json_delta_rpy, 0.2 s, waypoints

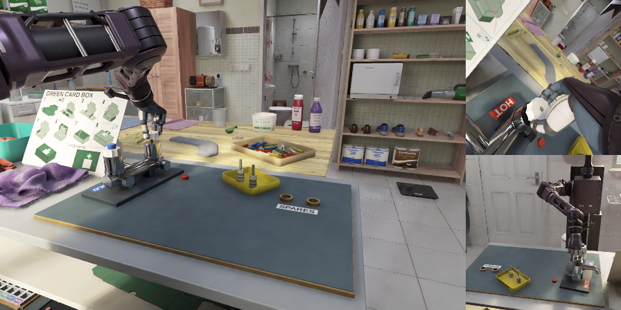R 651 -39 953, 1 2 -100, 100 4 1, 35, tips 12 15 104, 20 63 105, 4 61 104, -8 36 47, -18 35 42. Base. Camera -88 -573 1155, 90 32 -30, 34 -94 -1

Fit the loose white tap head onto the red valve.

{"arm": {"position": {"x": -0.7, "y": -0.2, "z": -22.7}, "rotation": {"roll": -1.0, "pitch": 0.2, "yaw": -7.5}, "grip": 0.25, "thumb": {"thumb_x": 5.9, "thumb_y": 39.4, "thumb_z": -16.0}, "index": {"index_x": -2.5, "index_y": -22.6, "index_z": -6.8}, "middle": {"middle_x": 0.3, "middle_y": -18.3, "middle_z": -6.4}, "ring": {"ring_x": -0.1, "ring_y": 0.2, "ring_z": -0.3}, "little": {"little_x": 0.6, "little_y": -0.8, "little_z": 0.7}}, "base": {"forward": 0.1, "left": -0.1, "turn_left": 0.0}}
